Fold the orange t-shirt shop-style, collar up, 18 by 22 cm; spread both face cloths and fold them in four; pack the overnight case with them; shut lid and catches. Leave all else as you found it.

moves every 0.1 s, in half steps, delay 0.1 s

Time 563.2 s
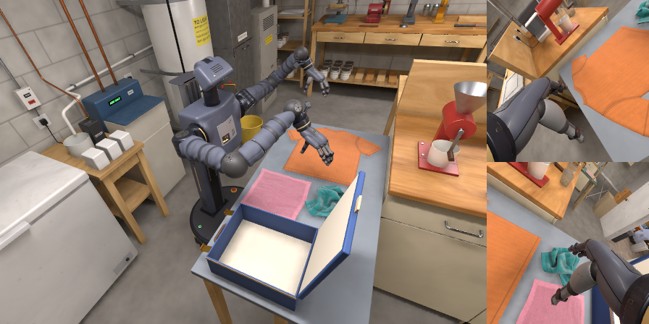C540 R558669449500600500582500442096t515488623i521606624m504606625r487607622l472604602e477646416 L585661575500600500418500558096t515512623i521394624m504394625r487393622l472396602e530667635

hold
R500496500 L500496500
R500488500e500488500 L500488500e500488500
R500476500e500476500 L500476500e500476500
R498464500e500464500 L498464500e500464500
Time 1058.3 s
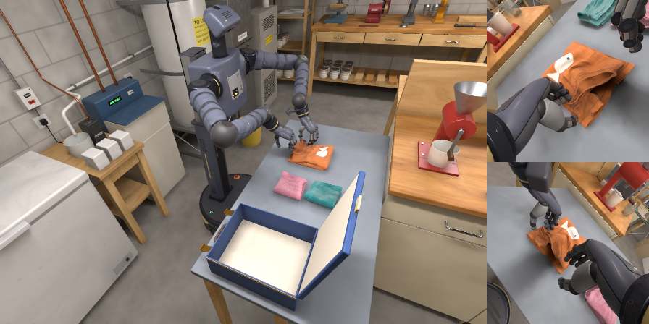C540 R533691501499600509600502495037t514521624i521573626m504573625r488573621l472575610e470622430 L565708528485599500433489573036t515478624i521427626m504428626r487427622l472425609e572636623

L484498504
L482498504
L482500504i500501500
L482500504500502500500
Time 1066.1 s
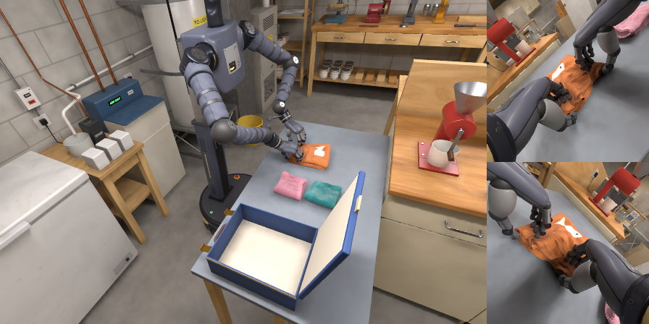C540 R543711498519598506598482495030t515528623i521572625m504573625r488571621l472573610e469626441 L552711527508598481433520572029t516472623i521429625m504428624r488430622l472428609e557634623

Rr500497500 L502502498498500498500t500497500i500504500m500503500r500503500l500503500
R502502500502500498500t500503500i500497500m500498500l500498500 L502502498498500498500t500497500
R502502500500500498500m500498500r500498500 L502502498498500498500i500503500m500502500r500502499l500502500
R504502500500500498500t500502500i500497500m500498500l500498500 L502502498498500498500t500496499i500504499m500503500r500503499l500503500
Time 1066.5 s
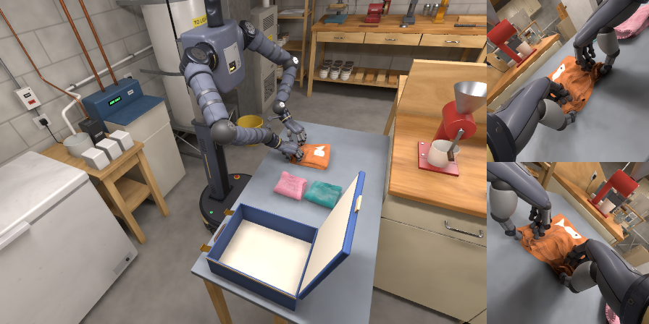C540 R544711498521598506598479495023t516531622i521568624m504570624r488567622l472569610e468627441 L552711527509597479433522571022t516469623i521432625m504431624r488433622l472432609e557635623

R504502500500500496500t500503500m500497500r500498500l500498500 L502502498498500498500
R504502500500500496500i500497500r500498500l500498500 L502502498498500498500m500503500
R502502500500500496500t500503500i500497500r500498500l500498500 L502502498498500498500i500502500r500502500l500501500
R502502500502500496500m500498501r500497500l500497500 L502502498498500496500t500498500l500501500
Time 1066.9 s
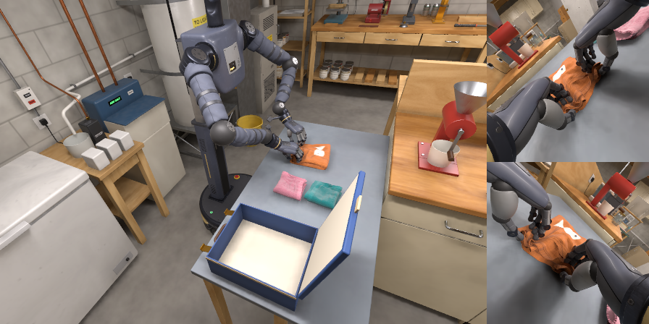C540 R545711498524597506597477495017t516534623i521565624m504567624r488565621l472567610e468628442 L553711526511597478434524571017t516466622i521435624m504433624r488436621l472434609e556636623

R504502498502500496500t500503499i500497499m500497500 L502502498498500496500i499502500
R504502500500500496500r500497500l500498500 L504502498496498496500t500497500m500502500r500501500l500502500
R504502500499500494500t500503500i500497500m500498500l500498500 L504502498496498496500i500502500r500502500
R504502500499500494500 L504502498496500496500i500502500
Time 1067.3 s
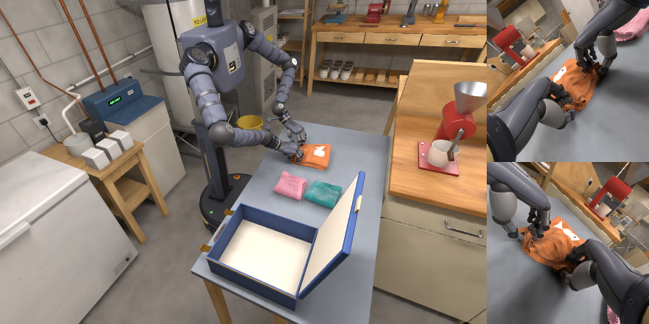C540 R546711498527596506596473495012t516536622i521562624m504564624r488561621l472564610e466630442 L553711526514596475434528570014t516465622i520437624m504435624r488438621l472436609e555637624

Rm500499500 Lt499497499i500503499m501502500r500502500l501502500
Rt500503499i499497499m500498500r500498500l500498500
Rt500504499m500497500
Li500501500
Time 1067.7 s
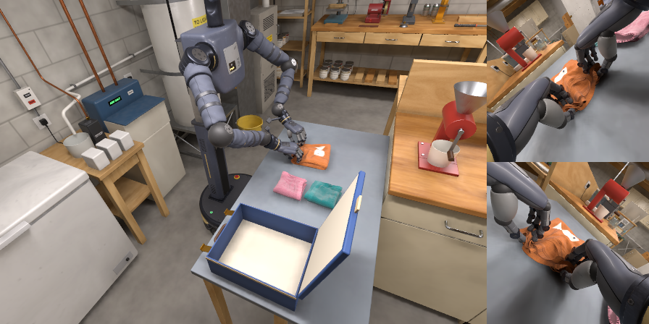C540 R546711498529595505596471495009t516538622i521561624m504563624r488559621l472561610e466631442 L554711526515595473434530569011t516463622i521439624m504437624r488440621l473438609e555637624

Lt500498500
Ri500497500r500499500l500499500
L500502500r500501500
Lt500497499i500502500m500502500l500501500
Rt499504499i500497499m500497499r500498500l501499500
Lr500501500
Lm500503500
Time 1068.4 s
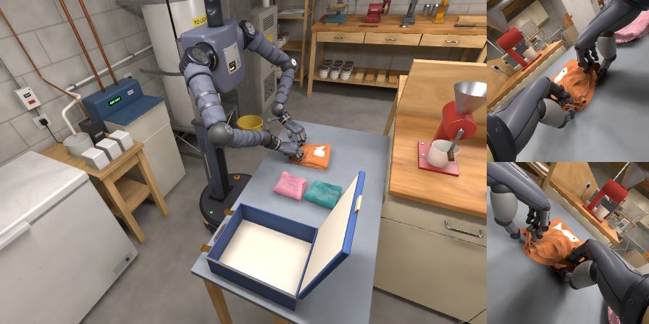C540 R546711498530595505595471495008t516538623i521560625m504562625r488558622l472559610e466631442 L554711526515595473434530569010t517463622i521439624m504437625r488441621l473439609e555637624

hold
Lt499497500r500501500l500501500
Li500502499
Ri500497499 Lr500501500
Lt499496499i500503500m500503499r500501500l500501500
hold
Lr500501500
Lt500496499i500503499m500504499r500502500l500501500
Lt500495499
Ll500501500
hold
R500500500 L502500500502500500500m500504499r500501500l500501500
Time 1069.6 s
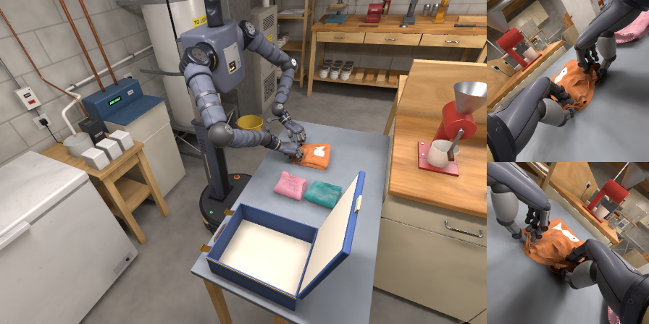C540 R546711498530595505595471495007t516538623i521560624m504562625r488557622l473559610e466631442 L554711526515595473434530569006t517461623i521442624m504438625r488444622l473442609e555637624

R498496500496500500500 L506494497504502498500i500503499
R498492500494500503500 L508490497506504497500
R498488500494500503500 L508488497506506497500t499495498r500501500
R496486502494500503500l500499500e512488497 L510488497506506495500l500501500
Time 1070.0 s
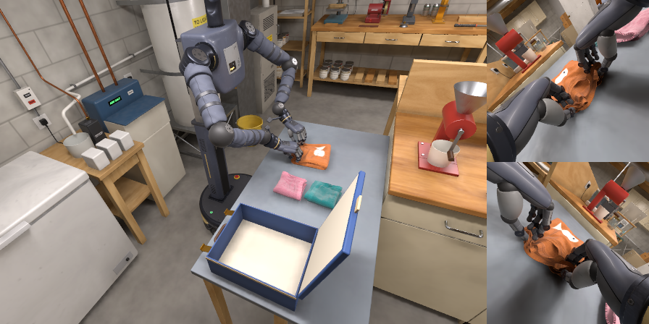C540 R546710498529596503596471496007t516539623i521560624m504561624r488557622l473559610e466630442 L555710525516596476436529571004t517461623i521442624m504441625r488445622l472443609e556636624

R496488500492500503500e512488497 L510488497506504495500
R498486502492500501500e510490497 L508486497506504495500
R496488502494500501500 L506486497506504497500
R498486502494500503500 L508488497506506497500
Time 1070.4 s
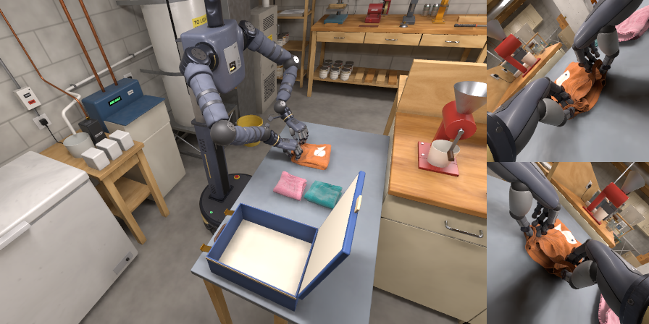C540 R545707498528596498596472498006t516539623i521560624m504561624r488557622l473558610e468628441 L557707525519596479440528575004t516460623i521442624m504441625r488445622l472444609e558634623

R500486500494500503500 L508488497506506495500e515482490
R502486498494500503500 L508486497506504497500
R502484498 L508484497
R506482497500498504500 L508482497502502502500
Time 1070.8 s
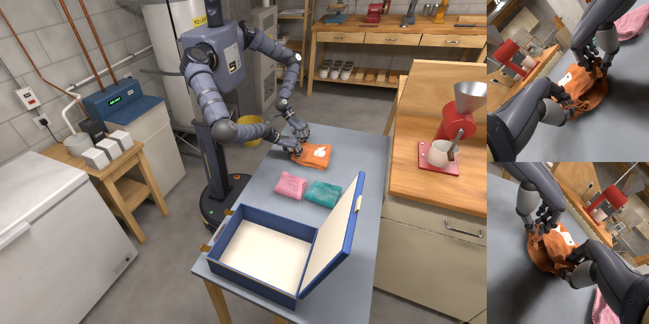C540 R545704498526596494597474499006t516539623i521560624m504561624r488557622l473558610e470626441 L558704524520596482443526578004t516460623i521442624m504441625r488445622l472444609e561630621

R506482495 L508482497502502504500
R506482495500498504500 L508482497502502504500
R507482495500498504500 L510482497502502504500
R507482495500500504500 L510482497
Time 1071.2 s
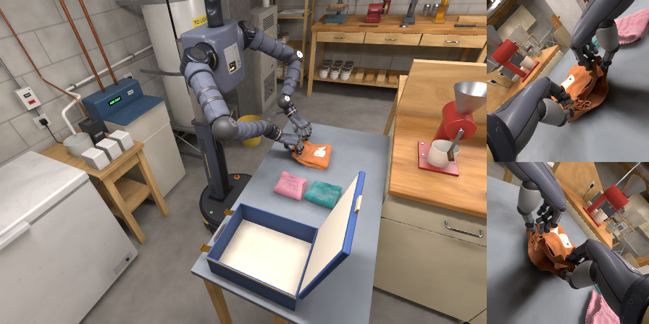C540 R546700497523597495597477500006t516539623i521560624m504561624r488557622l473558610e470623439 L560700524517597484443523579004t516460623i521442624m504441625r488445622l472444609e563627621

R507482495500500504500 L508482497502502502500
R507482495502498504500 L508482497504502504500
R507482495502498504500 L508482497
R507482495500498504500e511476495 L508482497502500502500
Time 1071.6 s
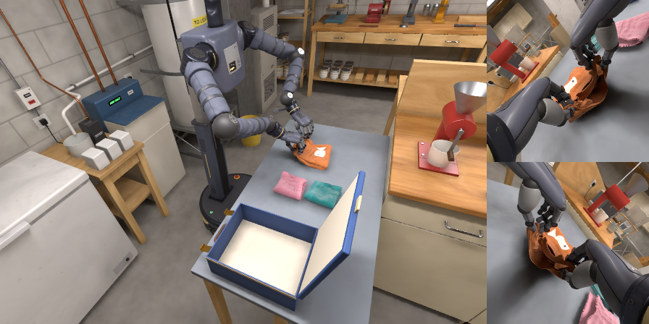C540 R548697496520598496598480500006t516539623i521560624m504561624r488557622l473558610e472619438 L562697523515598486444520580004t516460623i521442624m504441625r488445622l472444609e565624621

R507482495500498504500 L508484499502502504500
R506486497 L508486499
R502494498500500502500 L504494500502500502500
hold
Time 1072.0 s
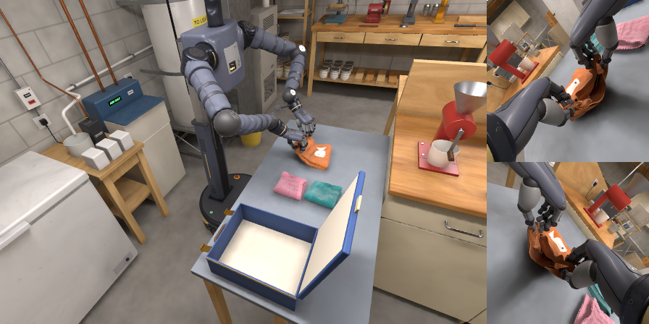C540 R549694495518598497598482501006t516539623i521560624m504561624r488557622l473558610e473615437 L563694523513598487444518581004t516460623i521442624m504441625r488445622l472444609e566620621

hold
hold
hold
hold
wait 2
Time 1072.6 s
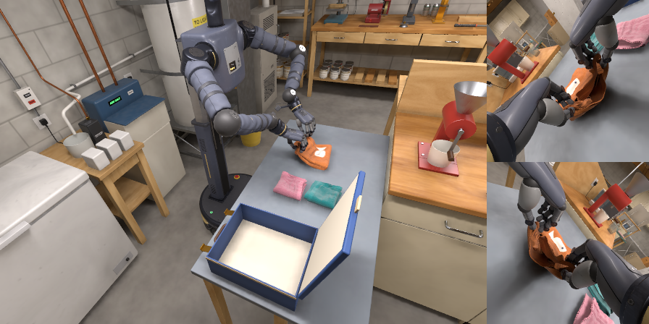C540 R549694495518598497598482501006t516539623i521560624m504561624r488557622l473558610e473615437 L563694523513598488444518581004t516460623i521442624m504441625r488445622l472444609e567620620

R504490498 L504490498
R507480495500498500500 L509480495500502500500
R511476495498498502500 L511474495e511476495
R511476495 L511476495502502500500
R511476495 L511476495
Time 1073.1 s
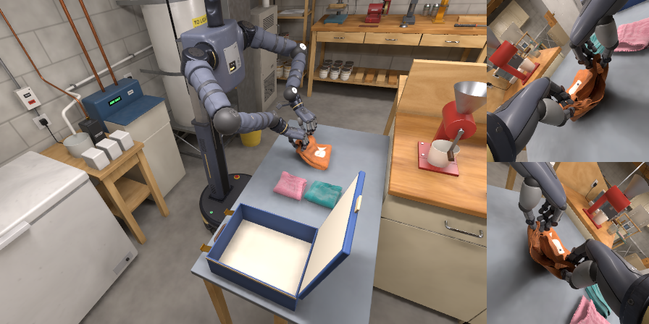C540 R550690494517598496598483502006t516539623i521560624m504561624r488557622l473558610e474613436 L565690522513598487445518581004t516460623i521442624m504441625r488445622l472444609e568617620

R511476493500498500500 L511478495
R511476493 L511476495502502500500
R511476493500498502500e510474497 L511476495
R511476495 L511476495
